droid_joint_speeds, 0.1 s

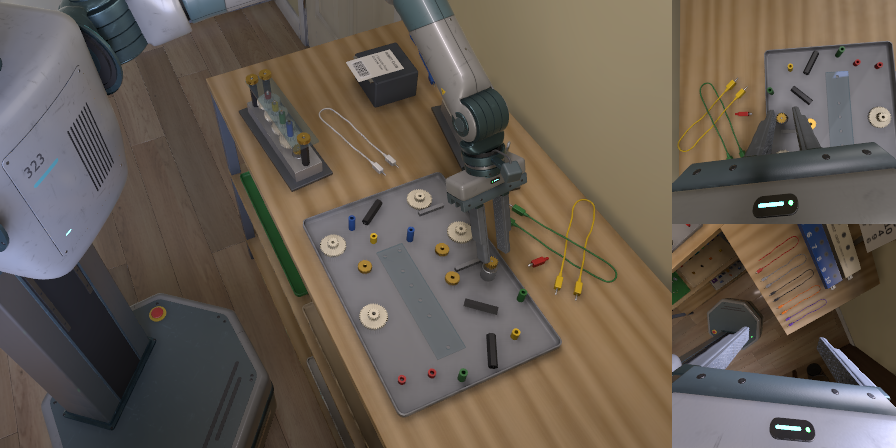R joints 22 131 -9 118 131 -87 15, 332 -502 1228, 0 0 -100, 0 -100 0, 128. L joints 102 36 -126 88 -78 38 0, 736 203 878, 28 -30 -91, -72 -69 0, 32. Torso joints 698. Base. Camera 643 -458 1789, -17 57 -80, 97 26 -2

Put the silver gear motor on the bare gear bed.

[0.00, 0.01, 0.02, -0.01, 0.01, -0.01, -0.01, 0.00, -0.05, 0.02, 0.07, 0.00, -0.06, 0.04, 0.02, 0.75, -0.008, 0.000, 0.000, 0.00]
